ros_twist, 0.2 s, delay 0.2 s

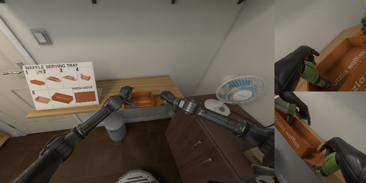R 535 -223 32, 48 23 -85, 75 39 53, 32, tips 16 14 124, 15 78 126, 6 44 74, -10 40 66, -21 39 59. L 606 -31 45, 50 -26 -82, -74 36 -57, 60, tips 15 4 125, 15 -99 125, 6 -44 75, -10 -40 66, -21 -39 59. Base. Head -7 42. Camera 103 -12 526, 74 -9 -67, -12 -99 0

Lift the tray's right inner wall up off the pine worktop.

right_twist: {linear: {x: 0.019, y: 0.012, z: 0.077}, angular: {x: -0.22, y: 0.36, z: 0.42}}
right_gripper: {position: 0.030}
right_thumb: {thumb_x: 0.000, thumb_y: 0.000, thumb_z: 0.000}
right_index: {index_x: 0.000, index_y: 0.000, index_z: 0.000}
right_middle: {middle_x: 0.000, middle_y: 0.000, middle_z: 0.000}
right_ring: {ring_x: 0.000, ring_y: 0.000, ring_z: 0.000}
right_little: {little_x: 0.000, little_y: 0.000, little_z: 0.000}
left_twist: {linear: {x: 0.000, y: 0.000, z: 0.000}, angular: {x: 0.00, y: 0.00, z: 0.00}}
left_gripper: {position: 0.075}
left_thumb: {thumb_x: 0.001, thumb_y: 0.005, thumb_z: -0.002}
left_index: {index_x: 0.000, index_y: 0.000, index_z: 0.000}
left_middle: {middle_x: 0.000, middle_y: 0.000, middle_z: 0.000}
left_ring: {ring_x: 0.000, ring_y: 0.000, ring_z: 0.000}
left_little: {little_x: 0.000, little_y: 0.000, little_z: 0.000}
cmd_vel: {linear: {x: 0.000, y: 0.000}, angular: {z: 0.00}}
head: {pan: 0.00, tilt: 0.00}
